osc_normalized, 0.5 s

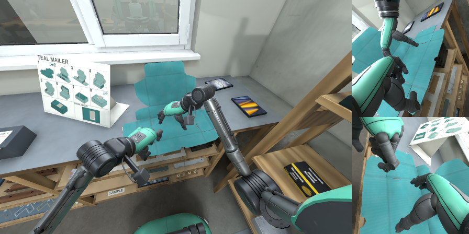R 498 -84 856, 8 -5 -100, 50 86 -1, 96, tips 15 -13 123, 21 105 124, 4 107 125, -13 106 122, -28 105 102. L 402 5 851, 19 -17 -97, -71 66 -25, 29, tips 16 -17 107, 16 -77 107, 7 -44 75, -10 -40 66, -22 -39 60. Base. Head -12 36. Camera 156 -18 1261, 68 -16 -71, -20 -98 3

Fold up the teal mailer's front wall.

[0.206, -0.624, -0.068, -0.002, 0.000, 0.437, -1.00, 0.000, 0.000, 0.000, 0.000, 0.000, 0.000, 0.000, 0.000, 0.000, 0.000, 0.000, 0.000, 0.000, 0.000, 0.000, 0.010, -0.295, -0.081, -0.034, -0.020, 0.000, 0.39, 0.000, 0.000, 0.000, 0.000, 0.000, 0.000, 0.000, 0.000, 0.000, 0.000, 0.000, 0.000, 0.000, 0.000, 0.000, 0.000, 0.000, 0.000, 0.000, 0.000]
